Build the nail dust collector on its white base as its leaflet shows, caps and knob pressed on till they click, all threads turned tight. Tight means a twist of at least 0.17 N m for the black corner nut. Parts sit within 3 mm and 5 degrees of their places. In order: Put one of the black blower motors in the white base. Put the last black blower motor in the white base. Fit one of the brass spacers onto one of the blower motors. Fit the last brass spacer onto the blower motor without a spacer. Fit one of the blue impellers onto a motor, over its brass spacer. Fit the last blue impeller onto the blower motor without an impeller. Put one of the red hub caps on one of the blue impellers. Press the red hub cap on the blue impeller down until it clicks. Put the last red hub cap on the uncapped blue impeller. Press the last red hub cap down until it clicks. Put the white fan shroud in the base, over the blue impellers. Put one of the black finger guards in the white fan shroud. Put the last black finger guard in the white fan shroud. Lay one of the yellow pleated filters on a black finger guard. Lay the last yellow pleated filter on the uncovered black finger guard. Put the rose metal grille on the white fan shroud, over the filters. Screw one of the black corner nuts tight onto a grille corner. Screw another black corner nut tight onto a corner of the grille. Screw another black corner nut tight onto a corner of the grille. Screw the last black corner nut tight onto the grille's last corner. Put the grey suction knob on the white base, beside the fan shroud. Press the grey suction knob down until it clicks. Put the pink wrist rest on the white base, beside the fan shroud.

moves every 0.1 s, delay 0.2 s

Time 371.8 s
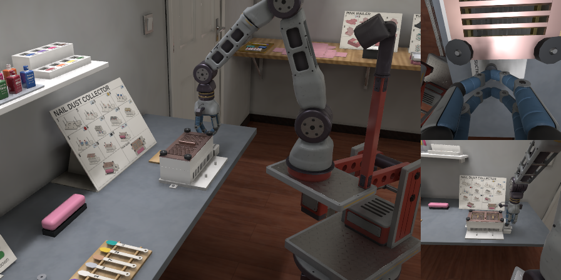C524 R494665649503600500406503533000t518495646i518505646m482505645r482495645e558539628

R500494500
R500486500
R500475500t501525484i500465475m500469478r500531478
R499467500t501518489i500473483m500477485r500523485
R499459500t500511493i500482490m500487492r500514492
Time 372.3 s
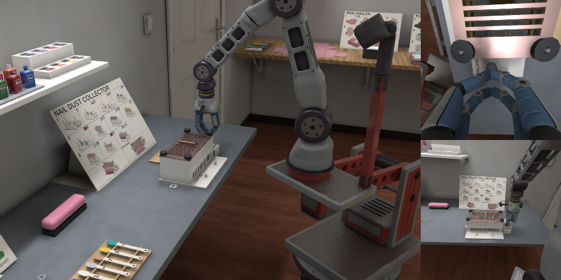C524 R494663649503600501406503533000t518495646i518505646m482505645r482495645e560538627

R499455500t500504498i500493497m500497498r500503498
R500457500t500501499i500498499m500501500r500499500
R500462500r500499500
R500471500
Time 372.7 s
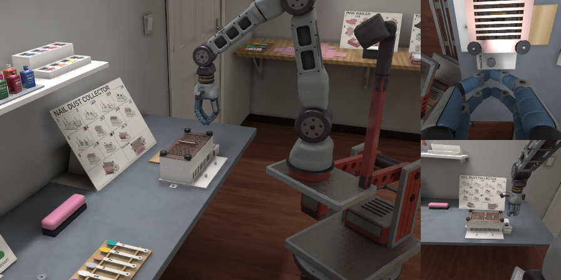C524 R494647649503600501406502533000t518494646i518505646m482506645r482495645e569536624

R499480500
R499491500
R500496500r500501499
hold
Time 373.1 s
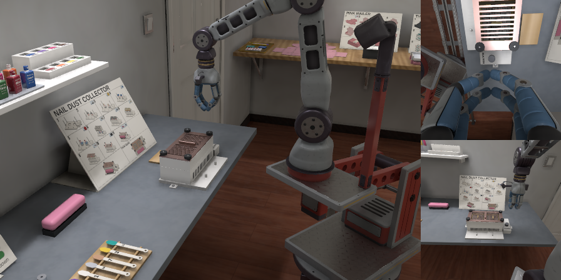C524 R494635649503600501406502533000t518493646i518506646m482507645r482493645e575535623

Rr500502499
Rm500498500
B502501500
Rm500498499 B508505500
Rm500498499r500502500 B518511500
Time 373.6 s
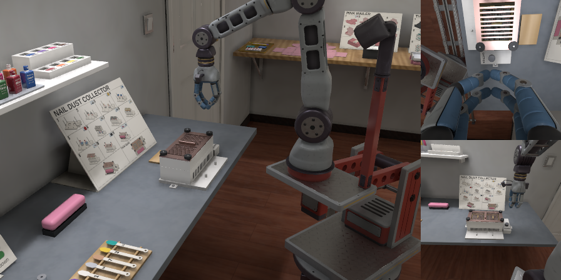C524 R494634649503600501406503533000t518493646i518506646m482507645r482493645e575535623

B528518500
R499501500 B537525500
R500500500m500498499r500503499 B544530500
B551533500
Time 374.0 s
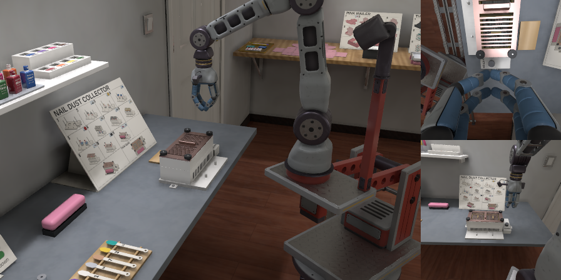C524 R491634642503600500406503533000t518493646i518506646m482507645r482493645e572535616

Rm500497499 B555536500
B558539501
B560540501
Rt500502498 B561540500
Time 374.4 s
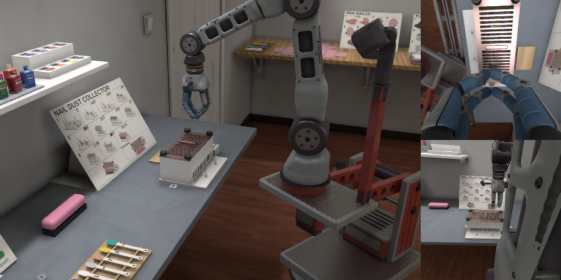C524 R483634621503600501406503533000t518493646i518506646m482507645r482493645e565535594

Rr500503499 B559539500
B556537500
Ri500498499 B551534500
B545530500
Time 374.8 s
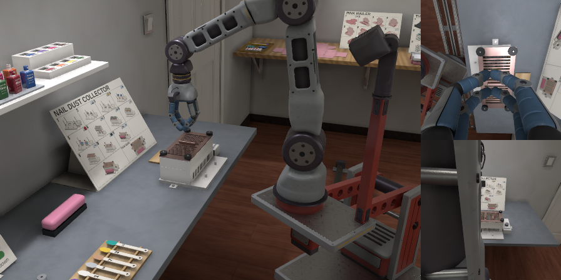C524 R474634593503600501406503533000t518492645i518505646m482507645r482493645e555535567

Rt500496501i500503501m500500501r500500501 B538525500
Rt500498501m500498501r500502501 B529519500
Rm500497501 B520513500
Ri500500501r500503500 B510506500
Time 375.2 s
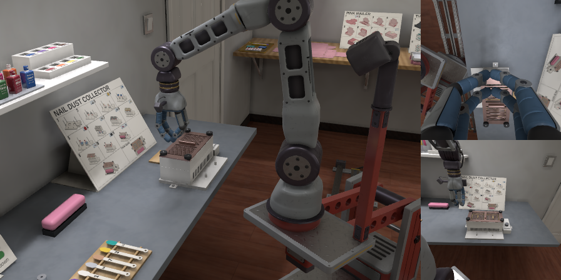C524 R466634572503600501406503533000t518491645i518506646m482507646r482493646e548535546

Rt500502500i500499500
Ri500498500m500497499
Rt500503500
Rt500503500i500498500
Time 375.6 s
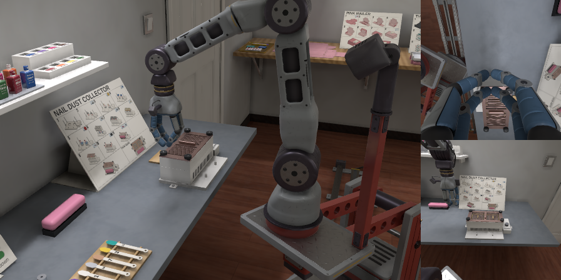C524 R464634566503600501406503533001t518491646i518508647m482507648r482493647e545535540

Rt500501499i500496498m500494497r500506498
Rt500511494i500479489m500478489r500522489
Rt500520488i500468479m500467479r500533479
Rt500513493i500479488m500477487r500523487
Rt500505497i500490495m500488494r500512494
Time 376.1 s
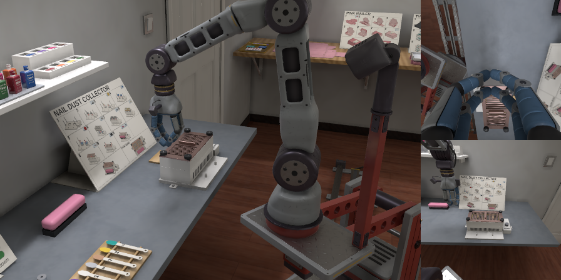C524 R464634566503600501406503533000t518493646i518505646m482506647r482495647e545535540

Rt500500499i500498499m500495498r500505498
R500499500t500500499m500495497r500504497
R500494500m500495497
R500490500
R500487500
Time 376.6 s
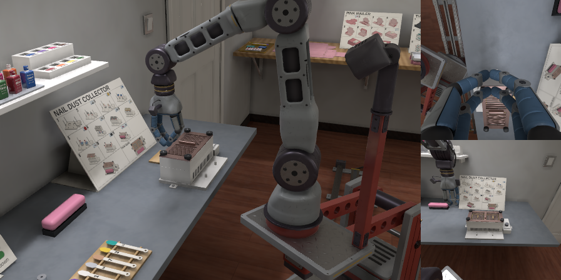C524 R464634566503600501406503533000t518491645i518504646m482506647r482494647e545535540

R500489500r500505498
R500493500m500496498
hold
hold
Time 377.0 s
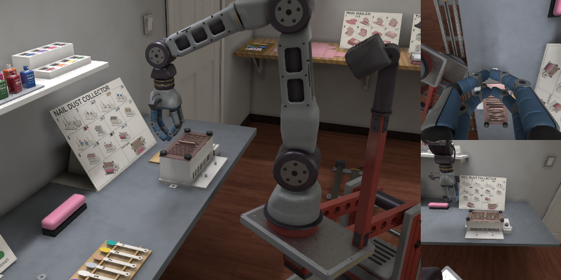C524 R464629566503600501406502533000t518491645i518504646m482506646r482494646e547534539

Rr500504498
Rt500494502i500506502m500504501r500496501
Rt500467507i500526507m500533507r500467507
Rt500435499i500572499m500565501r500436501
Rt500427485i500583486m500579487r500421487
Rt500444476i500563480m500559480r500441480
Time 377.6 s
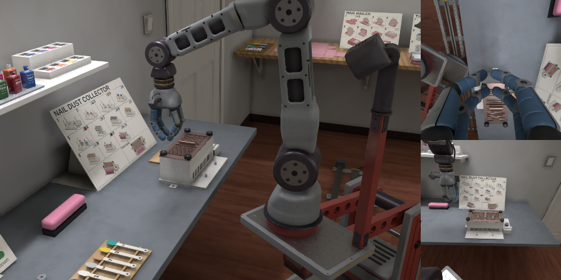C524 R464629566503600501406503533017t518480649i518513649m482515649r482485649e547534539

Rt500472483i500531483m500532483r500468483
Rt500488491i500514489m500513490r500487490
Ri500508493m500511491r500489491
Ri500506494m500509492r500490491
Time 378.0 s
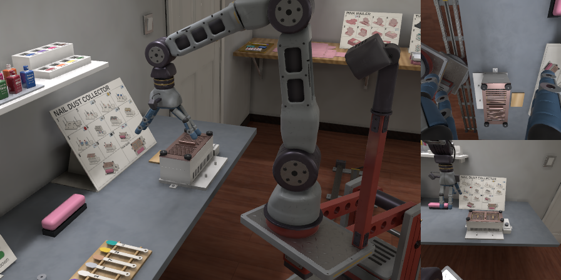C524 R464629566503600501406503533126t518407634i518595636m482593637r482408638e547534539

Rt500498498i500506495
Rt500501500i500502498m500501499r500498498
R496502496500497500500t500505503i500497501m500496502r500503501
R490505491500493500500i500494504m500494504r500505503
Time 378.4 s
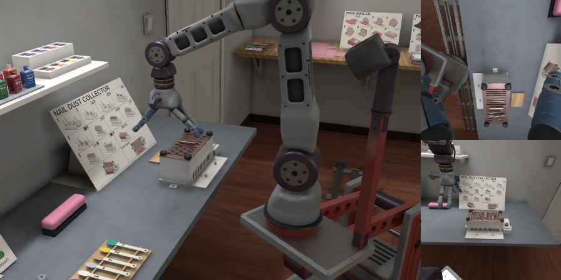C524 R464629566503600501406503533126t518398627i518601631m482602630r482399630e547534539

R480511482501486500500t500499499i500501498m500502497r500497497
R472517474501480500500t500501500i500500499m500502496r500498496
R464522466502474500500t500509505i500492505m500496501r500504501
R459525461501471501500t500500499i500500499m500505495r500495495
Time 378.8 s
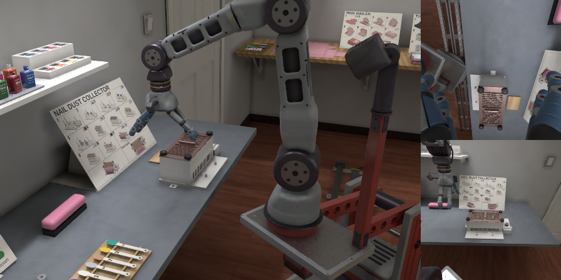C524 R461631563503600501403502524126t518402630i518598632m482594636r482405636e544535540

R456527458501468501500t500499500i500501499m500503497r500497497
R456528458501468501500
R454528460501467502500
R453527462501467502500
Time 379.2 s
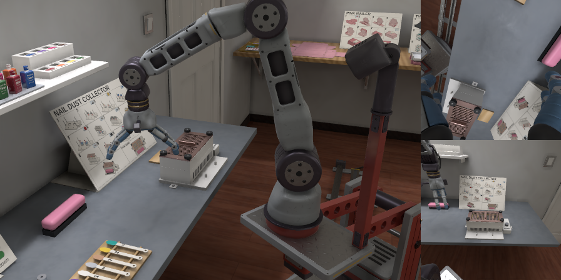C524 R445640548502600505401502486126t518403630i518596632m482598632r482402632e529538538

R450528467501467502500
R447528471501467503500
R444528480500468503500
R442526489500469503500
